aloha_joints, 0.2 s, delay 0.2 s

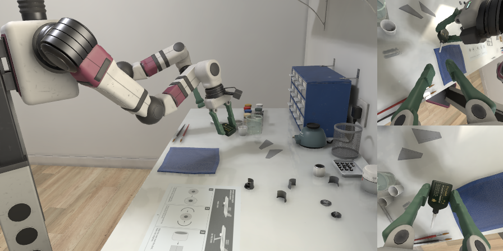R joints 41 -3 77 -11 -105 95, 554 -202 94, 22 -15 -96, -97 -10 -21, 43. L joints 60 -5 56 50 -98 -4, 549 -56 160, -12 -69 -71, -57 -54 62, 26. Torso joints 721. Camera -71 -923 443, 51 79 -33, 83 -56 -6
[1.051, -0.088, 0.975, 0.872, -1.705, -0.078, 0.26, 0.723, -0.059, 1.336, -0.186, -1.829, 1.661, 0.43, 0.721]

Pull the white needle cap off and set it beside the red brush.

[1.068, -0.080, 0.940, 0.883, -1.714, -0.122, 0.26, 0.698, -0.126, 1.482, -0.120, -1.779, 1.486, 0.35, 0.721]
